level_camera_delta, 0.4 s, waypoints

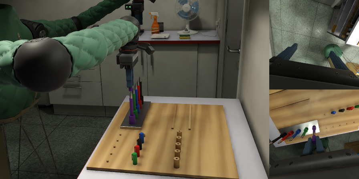R -31 362 1090, -1 100 0, -19 0 -98, 14. L 18 235 1813, 0 100 0, -18 0 -98, 110. Base. Camera 555, -1 34 94, 100 4 0

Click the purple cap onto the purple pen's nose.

R501518500500500500487 L500500500500500500500
